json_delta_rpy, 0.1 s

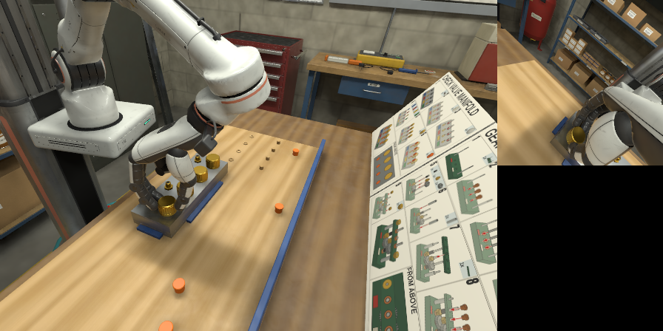R 487 -364 81, -1 -2 -100, -100 2 1, 30, tips 21 41 176, 34 92 177, 9 93 178, -14 60 80, -31 60 72. Base. Camera 694 -722 454, -10 81 -58, 99 16 6

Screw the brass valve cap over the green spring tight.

{"arm": {"rotation": {"roll": 0.0, "pitch": -0.1, "yaw": -11.8}, "grip": 0.11}}
